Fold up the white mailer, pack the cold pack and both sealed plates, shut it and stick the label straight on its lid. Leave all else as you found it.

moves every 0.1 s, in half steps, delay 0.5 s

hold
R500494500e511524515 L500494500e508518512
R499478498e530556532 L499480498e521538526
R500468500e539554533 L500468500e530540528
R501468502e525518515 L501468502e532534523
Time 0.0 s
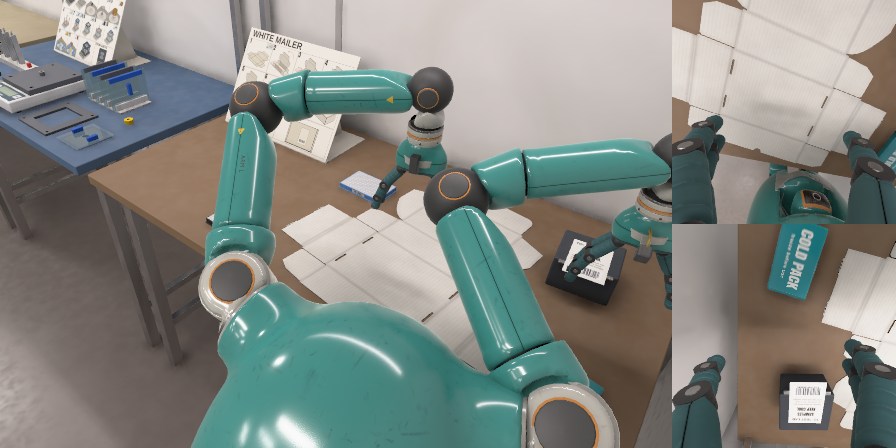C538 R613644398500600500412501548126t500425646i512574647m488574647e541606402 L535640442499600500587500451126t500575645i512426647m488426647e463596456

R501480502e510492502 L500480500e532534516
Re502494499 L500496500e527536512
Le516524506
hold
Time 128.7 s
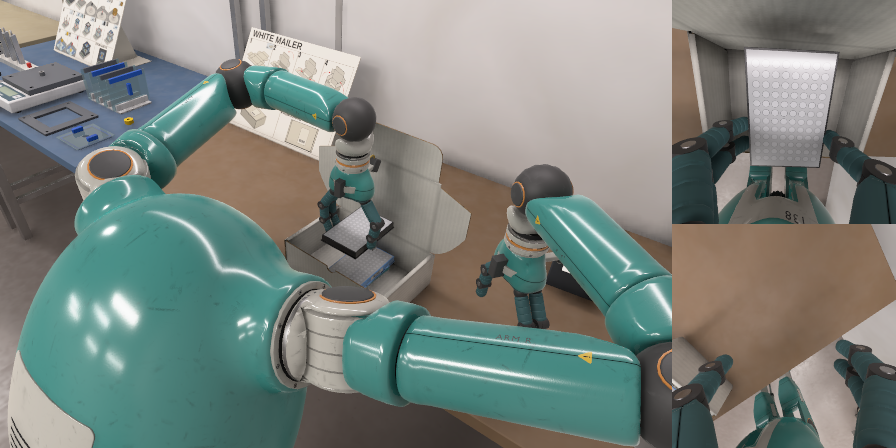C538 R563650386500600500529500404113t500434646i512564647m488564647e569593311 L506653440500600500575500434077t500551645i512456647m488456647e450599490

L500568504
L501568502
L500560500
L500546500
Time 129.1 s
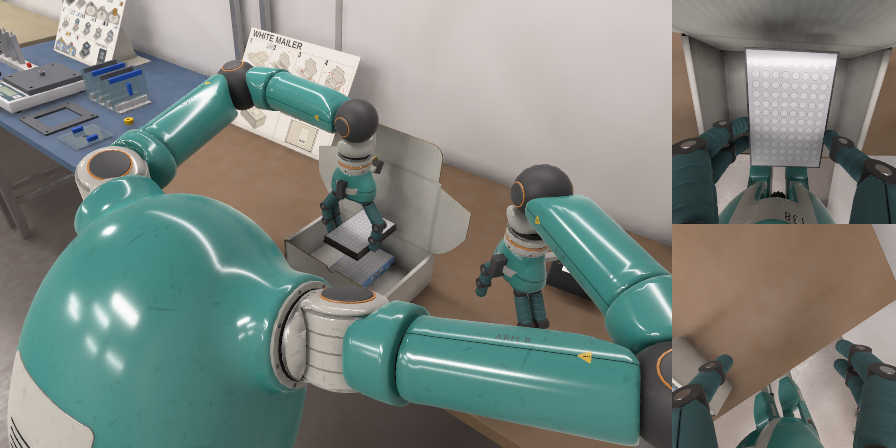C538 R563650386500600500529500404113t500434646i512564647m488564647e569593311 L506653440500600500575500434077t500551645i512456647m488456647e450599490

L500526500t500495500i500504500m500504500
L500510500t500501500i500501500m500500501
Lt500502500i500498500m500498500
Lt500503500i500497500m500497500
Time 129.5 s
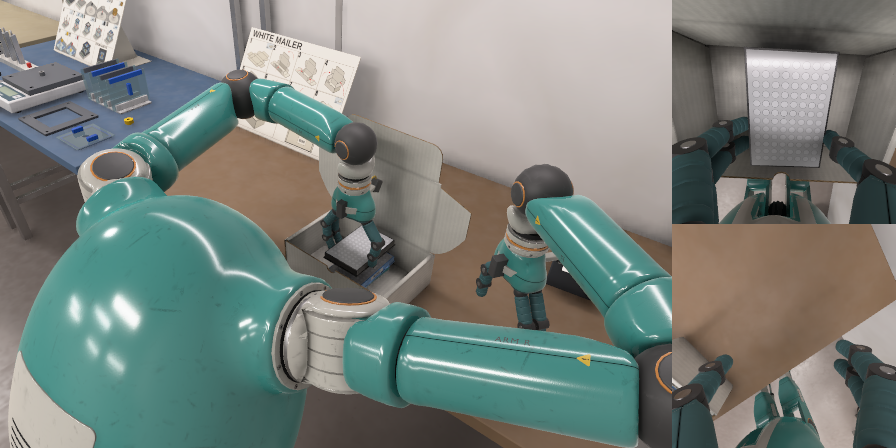C538 R563650386500600500529500404113t500434646i512564647m488564647e569593311 L506667440500600500575500434077t500551645i512456647m488456647e450607491

L500500500t500503500i500496500m500496500
Lt500506500i500491500m500491500
Lt500506500i500488500m500488500
hold
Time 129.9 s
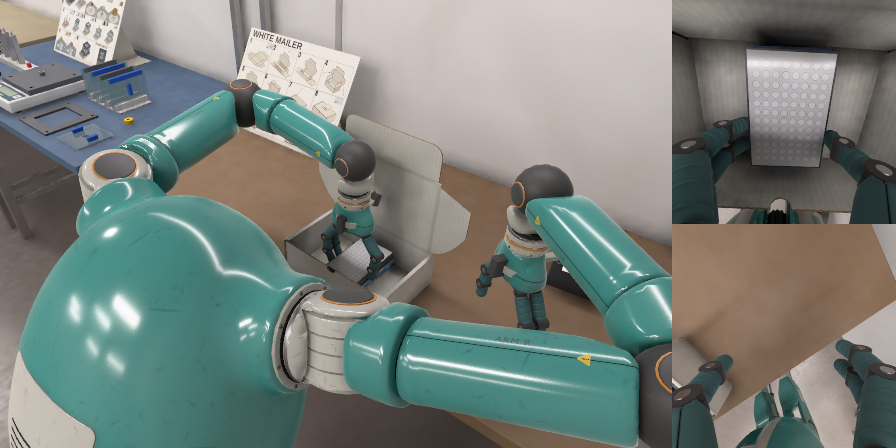C538 R563650386500600500529500404113t500434646i512564647m488564647e569593311 L506672440500600500575500434079t500552645i512456647m488456647e450609491

Lm500495499
hold
Lt500499500
hold
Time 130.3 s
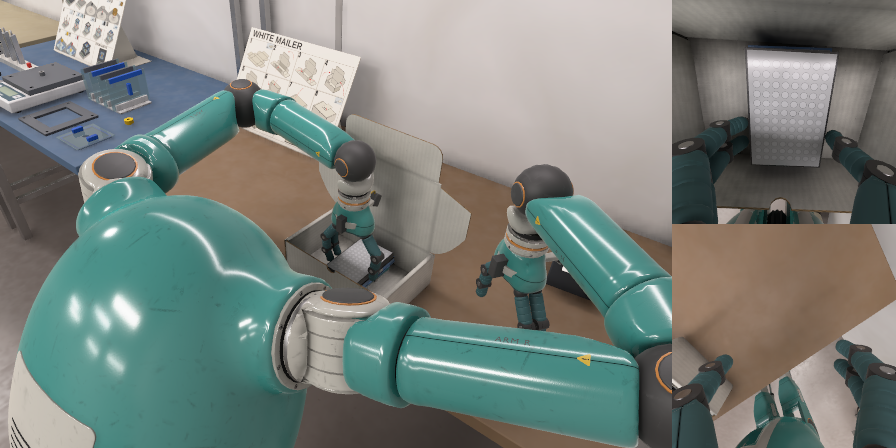C538 R563650386500600500529500404113t500434646i512564647m488564647e569593311 L506672440500600500575500434090t500557645i512449647m488449647e450609491

L499482498
L499448498
L497422497t500501500
L495416494
L496436495
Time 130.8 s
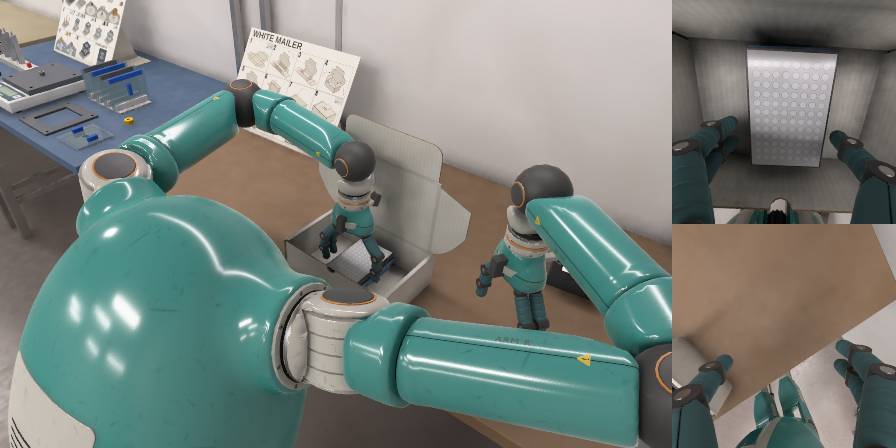C538 R563650386500600500529500404113t500434646i512564647m488564647e569593311 L506672440500600500575500434100t500559645i512442647m488442646e450609491

L497470499
L500494500
hold
hold
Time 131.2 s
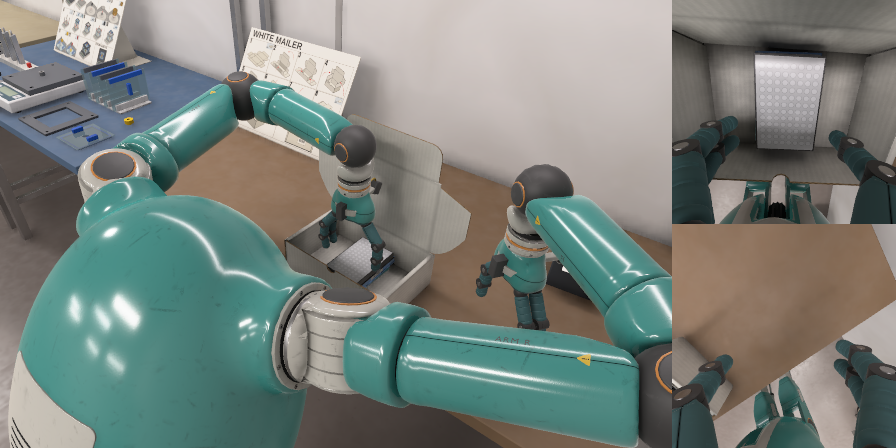C538 R563650386500600500529500404113t500434646i512564647m488564647e569593311 L505660440501600500575500434100t500559645i512442647m488442646e450601491

B497500500
B486501498
B472502496
B458502495
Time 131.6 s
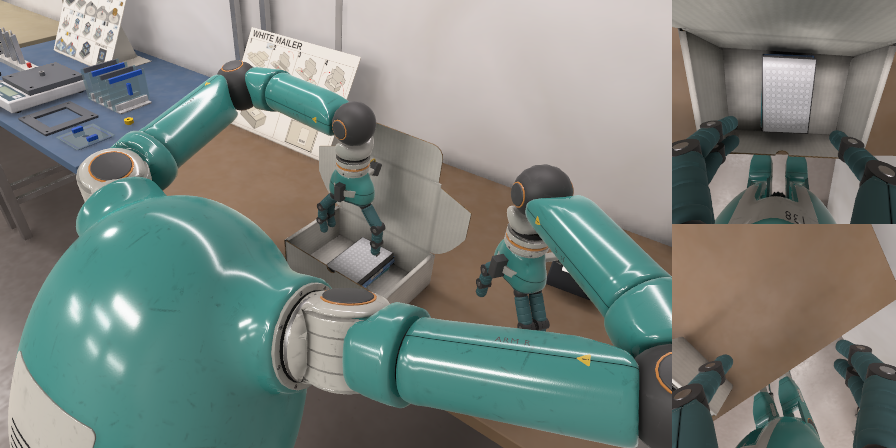C538 R563650386500600500529500404113t500434646i512564647m488564647e569593311 L505654439500600500575500434100t500559645i512442647m488442646e450599490

L492496493 B448503494
B442504493
B441504492
B443503493
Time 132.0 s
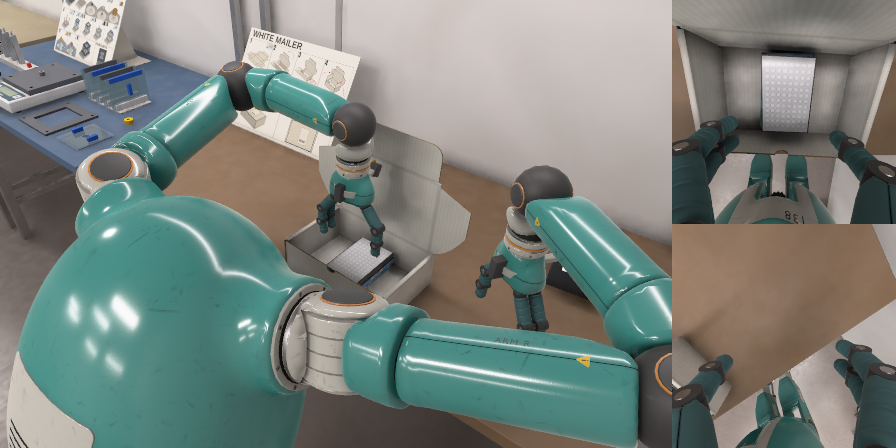C538 R562651384500600500528500404113t500434646i512564647m488564647e565593307 L504654437500600499575500434100t500559645i512442647m488442646e446599486

B450503494
B460502495
B473502497
B488501499
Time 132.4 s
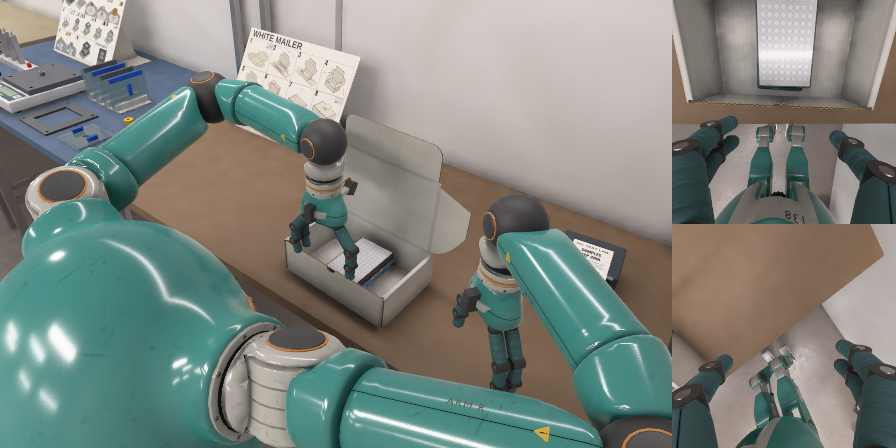C538 R545650364500600500527500404113t500434646i512564647m488564647e547593286 L488654418500600500574500432100t500560645i512442647m488442646e432599468

hold
hold
hold
hold
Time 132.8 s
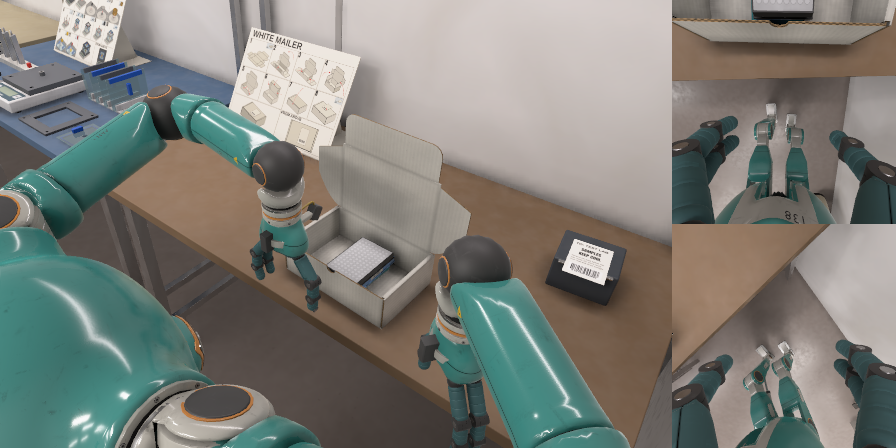C538 R531650346501600500525500403113t500434646i512564647m488564647e533593271 L475653402500600500572500431100t500560645i512442647m488442646e422599455

hold
hold
hold
R497502523504494494500t500508500i500494500m500494500 L510482517499486494500t500493500i500506500m500507500
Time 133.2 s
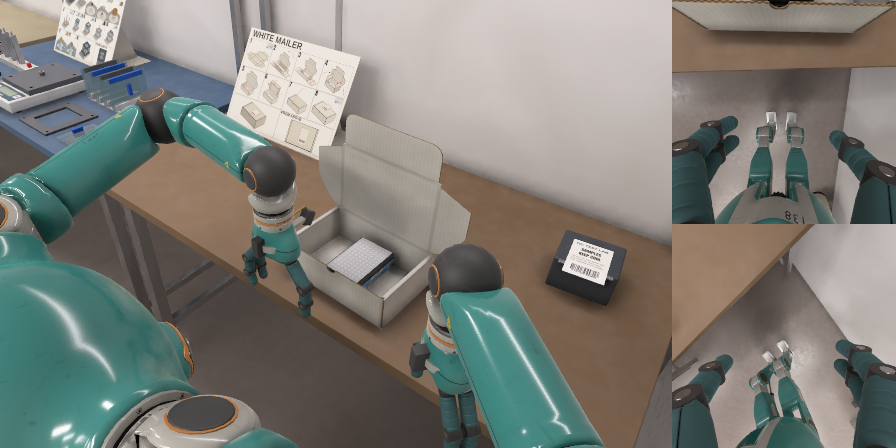C538 R531650346500600500525500403113t500434646i512564647m488564647e533593271 L475654402500600500572500431100t500560645i512442647m488442646e421599455

R494502545508490488500t500513500i500489500m500489500 L518462536499472487500t500488500i500512500m500513500
R492502554509488485500t500512500i500489500m500489500 L523454545498466486500t500488500m500513500
R494504553509488485500t500508500i500489500m500489500 L523456545498466486500i500512500m500512500
R495504553510488484500t500504500i500489500m500489500 L523456545498468486500t500496500i500512500m500512500
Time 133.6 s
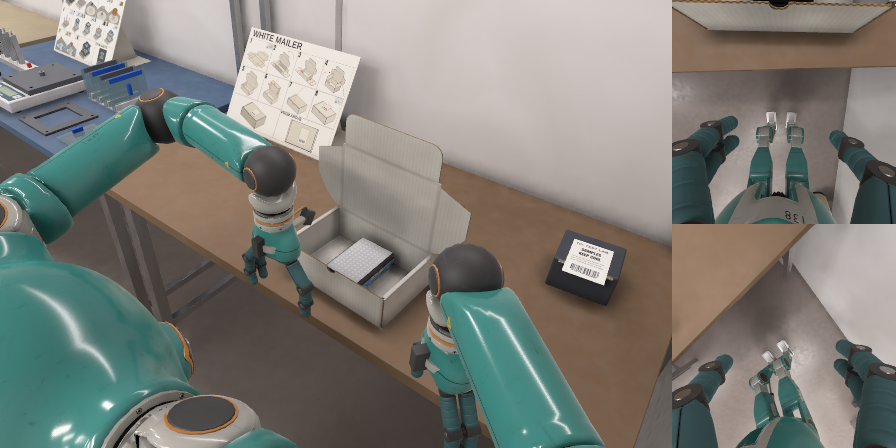C538 R531650346500600500525500403113t500434646i512564647m488564647e533593271 L475654401500600500572500431100t500560645i512442647m488442646e421599455

R493504552510488484500t500504500i500489500m500489500 L522456543498468486500t500496500i500512500m500512500
R493502552510486484500t500505500i500489500m500488500 L522456543498466486500t500494500i500512500m500512500
R494502553509486485500t500508500i500489500m500488500 L524458542498466486500t500492500i500512500m500511500
R494504553509488485500t500509500i500488500m500488500 L524458542498466486500t500489500i500505500m500505500
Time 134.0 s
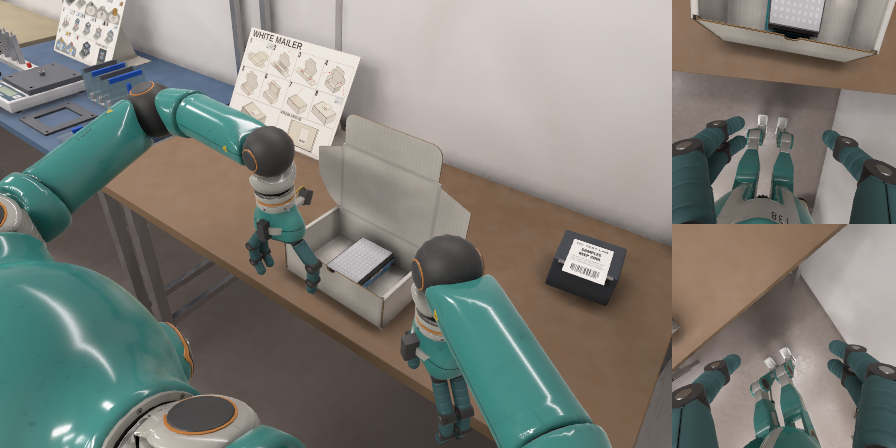C538 R529651355508599505532502405091t500446646i512554647m488554647e539597279 L479646409509600500584493447078t500548645i512452647m488454646e415595457

R495506553509488485500t500509500i500488500m500488500 L524456542498466486500t500488500i500505500m500504500
R495504551510488484500t500508500i500495500m500495500 L522456543499468487500t500492500i500501500m500501500
R495504551510488484500t500511500i500494500m500495500 L522456543499468487500t500496499i500507499m500506499
R493504552509488485500t500512500 L523458540500468485500t500497500i500502500m500502500
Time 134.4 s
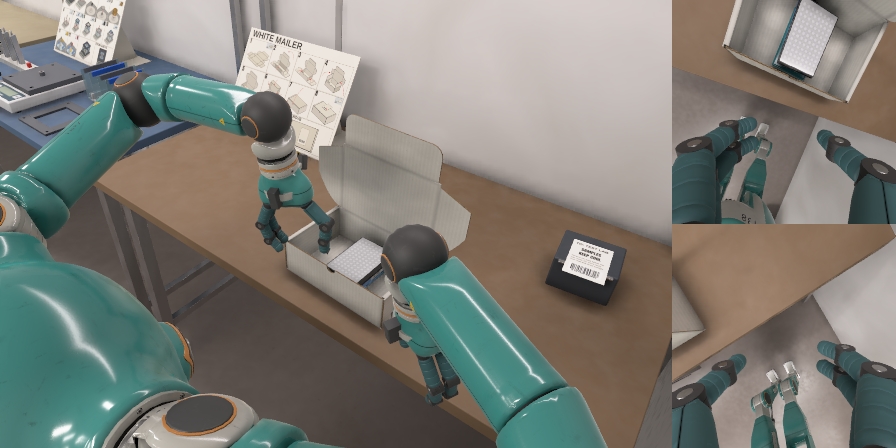C538 R528651366519597514542505409073t500451646i512541647m488541647e543602290 L484637418519598502594482469059t500543645i512466647m488467646e410592459

R494504553509488485500t500504499i500494499m500494499 L523456540500466485500t500494499i500504499m500504499
R495504553510488484500t500503500i500498500m500498500e505512544 L524458542498466486500t500487497i500508498m500508498
R495504551510488484500t500505499i500496499m500496499e503508540 L524458542498468486500t500499500i500501500m500501500
R495504551509486485500t500512497i500493498m500493498 L523458540498468486500i500497501m500497501
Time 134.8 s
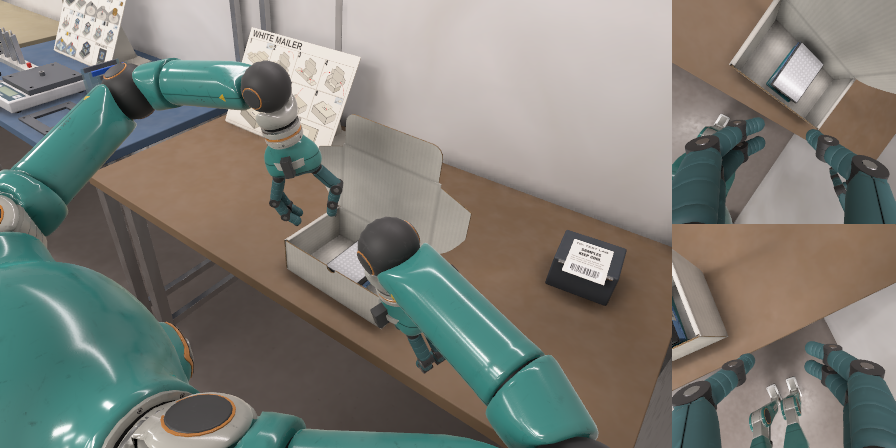C538 R527652378528593523550506414052t500461646i512530647m488530647e546606301 L489627427527596506596473494042t500531645i512471647m488472646e408588458

R495504553509486485500t500501500i500500499m500500499 L525458539500466485500
R495506553510488484500t500498501i500503501m500503501 L531460539500466487500t500502501e510476484
R495506551510488484500 L540462539500468487500i500499500
R495504551509488485500i500503501 L557464538503468488500
